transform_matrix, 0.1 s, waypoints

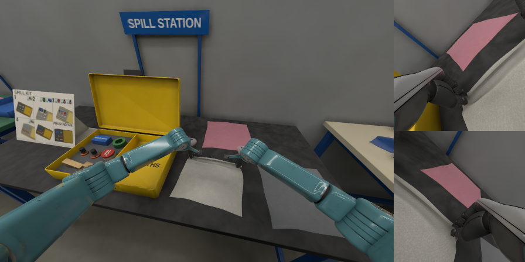R 608 -111 16, 0 1 -100, 100 -7 0, 0, tips 16 38 125, 21 50 126, 5 49 126. L 624 123 16, 0 0 -100, -100 8 0, 0, tips 15 -39 126, 22 -51 126, 3 -49 125. Base. Camera 163 15 530, 79 14 -60, 17 -99 0
right matrix: 0.074 0.997 -0.001 0.608 0.997 -0.074 0.007 -0.111 0.007 -0.002 -1.000 0.016; gripper: 0.000; thumb: 0.016 0.038 0.125; index: 0.021 0.050 0.126; middle: 0.005 0.049 0.126
left matrix: -0.082 -0.997 0.004 0.624 -0.997 0.082 0.000 0.123 0.000 -0.004 -1.000 0.016; gripper: 0.000; thumb: 0.015 -0.039 0.126; index: 0.022 -0.051 0.126; middle: 0.003 -0.049 0.125
base: 0.000 0.000 0.000

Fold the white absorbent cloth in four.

right matrix: 0.074 0.997 0.010 0.601 0.997 -0.074 -0.002 -0.112 -0.001 0.010 -1.000 0.025; thumb: 0.019 0.073 0.108; index: 0.019 0.026 0.114; middle: 0.005 0.037 0.119
left matrix: -0.080 -0.997 0.002 0.618 -0.997 0.080 0.002 0.125 -0.002 -0.001 -1.000 0.026; thumb: 0.019 -0.076 0.107; index: 0.018 -0.027 0.114; middle: 0.005 -0.039 0.119
